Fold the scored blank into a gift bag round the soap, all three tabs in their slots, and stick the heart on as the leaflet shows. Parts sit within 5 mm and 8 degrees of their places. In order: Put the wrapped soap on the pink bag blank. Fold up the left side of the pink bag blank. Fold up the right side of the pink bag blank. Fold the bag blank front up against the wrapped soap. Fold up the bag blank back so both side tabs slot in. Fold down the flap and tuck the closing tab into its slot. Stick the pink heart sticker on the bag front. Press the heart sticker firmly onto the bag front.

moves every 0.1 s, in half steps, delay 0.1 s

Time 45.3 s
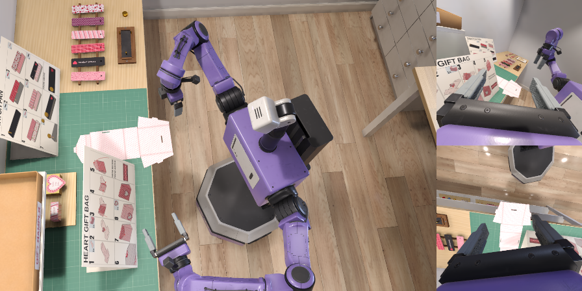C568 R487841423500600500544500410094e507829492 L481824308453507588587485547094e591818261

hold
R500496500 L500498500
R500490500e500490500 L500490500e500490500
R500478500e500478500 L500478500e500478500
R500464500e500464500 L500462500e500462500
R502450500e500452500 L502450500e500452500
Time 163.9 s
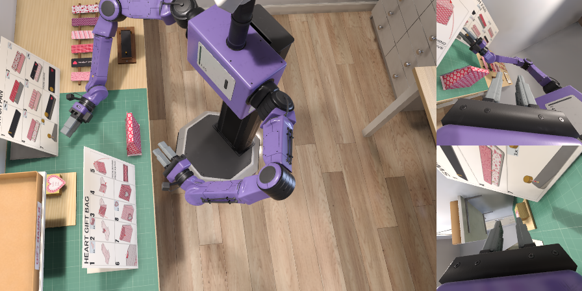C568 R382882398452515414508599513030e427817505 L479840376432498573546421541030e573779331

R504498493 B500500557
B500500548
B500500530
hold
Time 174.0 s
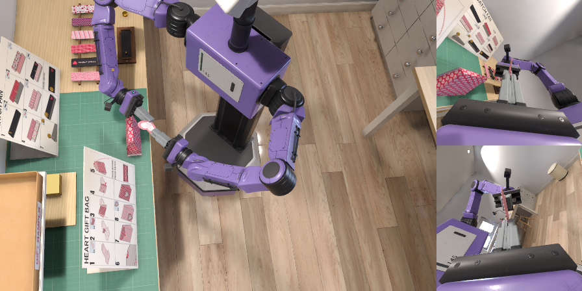C568 R469845404575499433460579454001e425801512 L471840393422498563540421547000e571784336

hold
hold
R500500500
hold
R490500508
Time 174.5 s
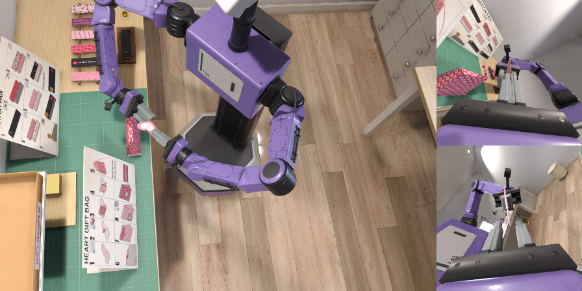C568 R469845405575499433460579454030e425801512 L471840393422498563540421547001e571784336

R476500522
R459500535
R451500544
R456500540
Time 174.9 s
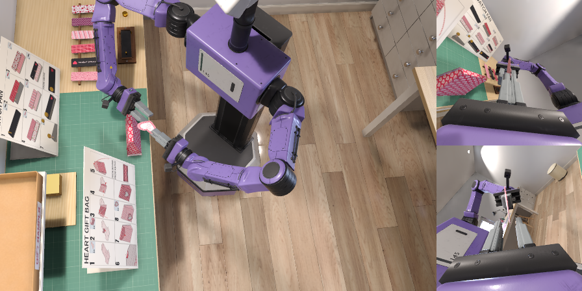C568 R464845409575499433460579454030e426801516 L471840393422498563540421547001e571784336

hold
R487500513
hold
hold
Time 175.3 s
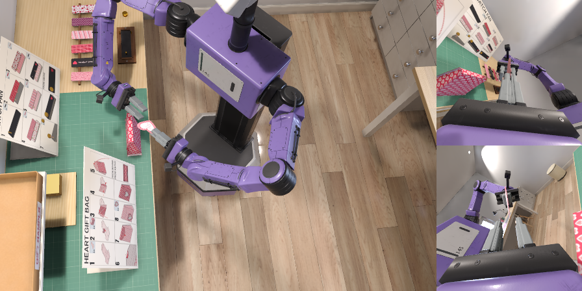C568 R460846412575499433460579454030e428801519 L471840393422498563540421547001e571784336

hold
hold
R496506502512492508540 L503510499491512506500
R494510506523486516540 L504518501482522509500
R491516506535478523531 L507528500472532513500
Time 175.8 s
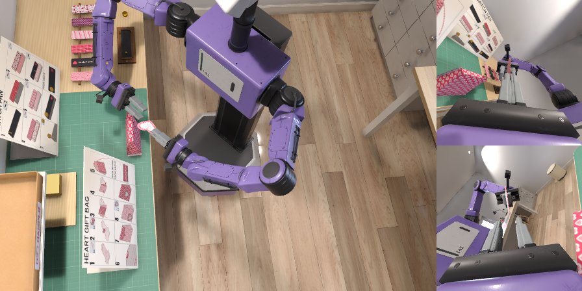C568 R460846412575500434460579454044e428801519 L471840393423498564540422547000e571784336

R490518508537476527500 L508532503468534515500
R490520508540476529500 L509536508467536514500
R489518509539478531500 L508540513466534515500
R490518508538480533500 L508544517466534515500
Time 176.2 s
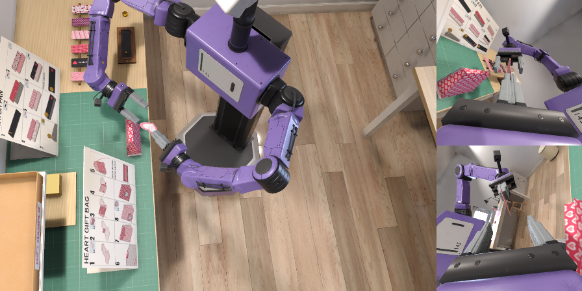C568 R459848413581521445454581463075e427798517 L472844394435504575554432550000e565782337

R488518507538480533500 L507550522466534515500
R488520504539482536500 L505562525466534515500
R486520503538484537500 L501572527464532517500e435510529
R487518501537488539500 L494584527463530519500
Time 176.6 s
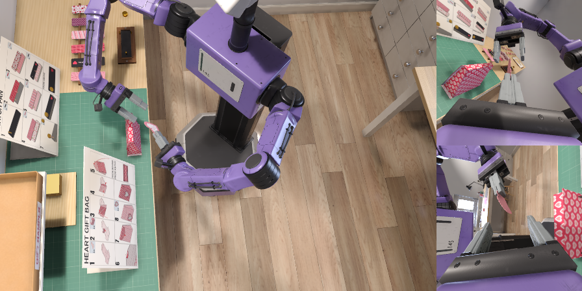C568 R457851414580547462442578476075e424792511 L473853397450515585570448550000e555783341

R490518501535490541500e493432445 L487594527463530519500
R493516500535492541500e501402431 L478602526464528522500
R491516499534494542500e512374414 L469608525464528522500
R488516499533498544500e530358402 L458610523464526524500
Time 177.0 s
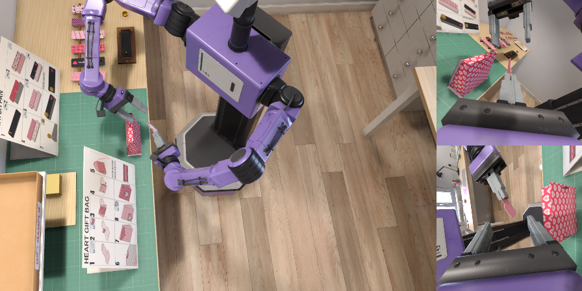C568 R456854414570568477428568486075e424780501 L471867401462527589582465546000e544789347

R487516501532500546500e547356397 L452608525465526527500
R488514504531502547500e565358392 L445604528465524527500
R488512504528504548500e583366387 L444596530468522527500
R489512505528506548500e598376383 L457570524475516519500
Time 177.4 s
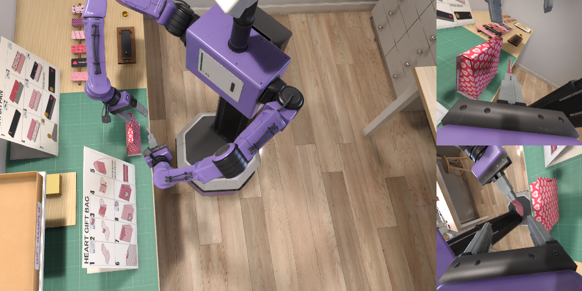C568 R454857414551585491414551496075e432758485 L464884405470538588591485538000e533800355

R489512505525506548500e614390379
R490512508524506550500e627406383
R489514512522506551500e638422388
R482520519513502549500e634440404
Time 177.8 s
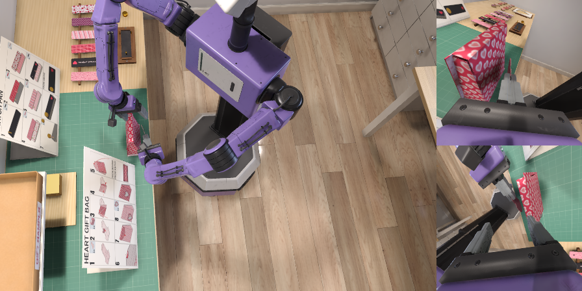C568 R453858415531595501405531503075e445745472 L459891408473543586594494533000e530804359

R475530527502496547500e619458423
R466538530486486536500e576478455
R461544529473478525500e527492484 L497500501
R459546525464472514500e476506518
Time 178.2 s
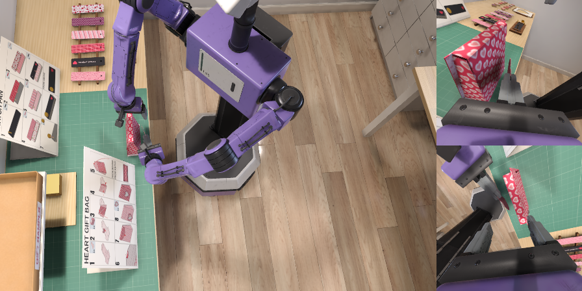C568 R449863419505600503400505502075e464737458 L460891407472544586594494533001e530803359

R462544520461470508500e438516543
R474532514470478502500e438518543
R486518507
hold
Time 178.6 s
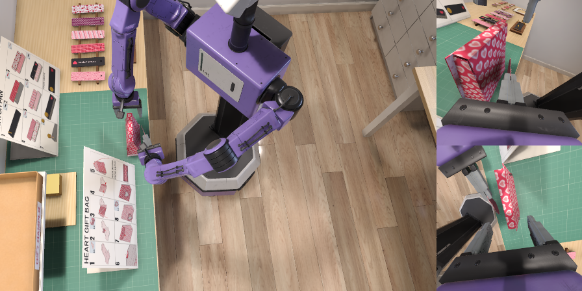C568 R443869422502599485401500488075e456740464 L459891407472544585594494534001e530803359

R500502500497498501500
hold
hold
hold
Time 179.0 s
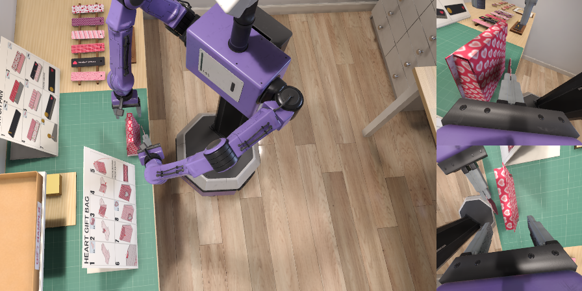C568 R443870422502598483401500486075e455740464 L459891407472544586594494534001e530803359

R501522491 L493500500
R504544479 L487502498
R504564472 L482504498
R503570471 L479506496
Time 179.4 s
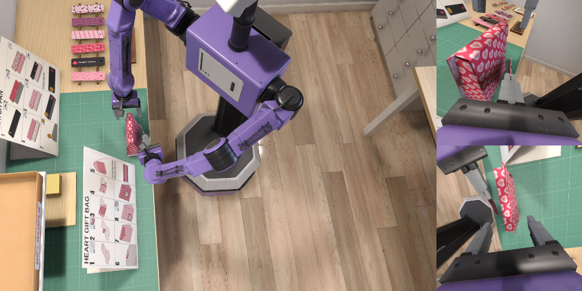C568 R443872421502598483401500486075e454741462 L458891407472544585594494534001e530804359

R503570478 L478506497497500501500
R503566485500500500496 L478504497
R503564488
R502558489499500502496
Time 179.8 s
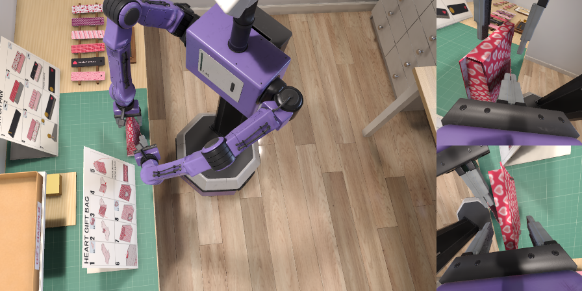C568 R444883417503599483401500486071e450749453 L455891407472544585594495534000e528806361

R503544492
L498500499
R501510498
hold
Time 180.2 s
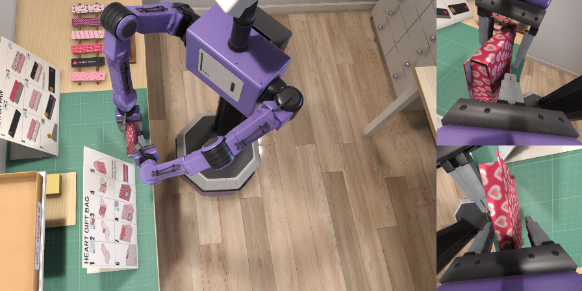C568 R444891416502599483401500486067e448756447 L454892407472545585594495534000e528806362

hold
R500500500500500500496
hold
R500500500500500500496
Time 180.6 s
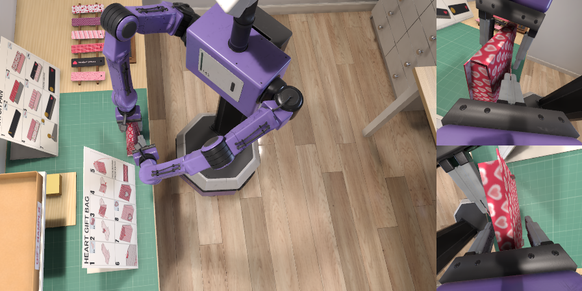C568 R444891416502598483401500486063e448756447 L454892407472545585594495534000e528807362

hold
R500500500500500500496
hold
R500500500500500500496
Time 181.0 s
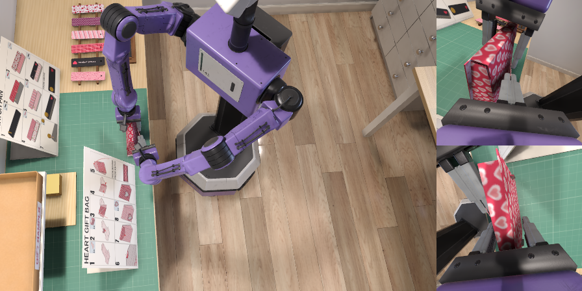C568 R444891416502598483401500486055e448756447 L454892407472545585594495534000e528807362

hold
R500498500500500500496
hold
R500498500500500500496
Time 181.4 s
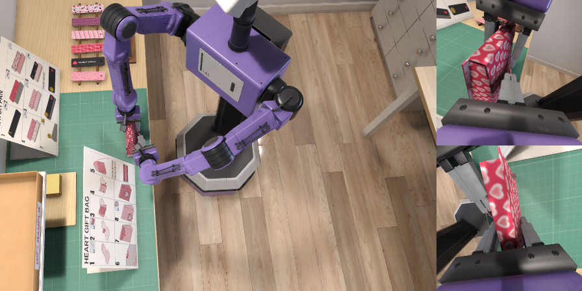C568 R444891416502599483401500486047e448756447 L454892407472545585594495534000e528807362

hold
R500502500500500500496
hold
R500502500500502500496
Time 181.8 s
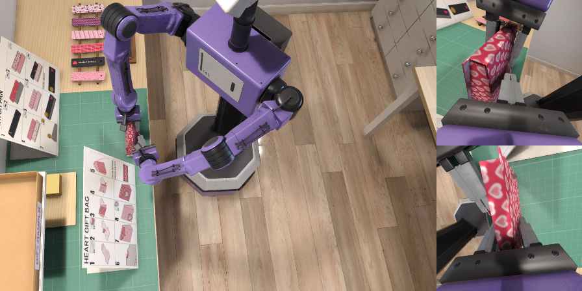C568 R444891416502599483401500486042e448756447 L454892407472545585594495534001e528807362

hold
hold
hold
R501502498499502497496
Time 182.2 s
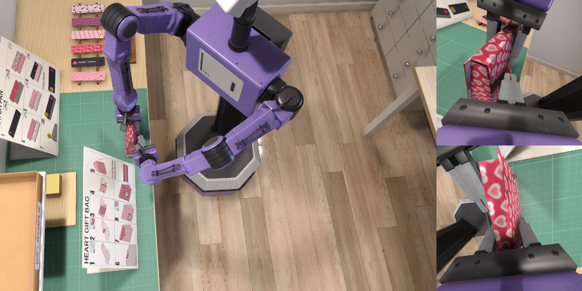C568 R444891416502599483401499486041e448755447 L454891407472545585594494534001e528807362

hold
hold
hold
hold
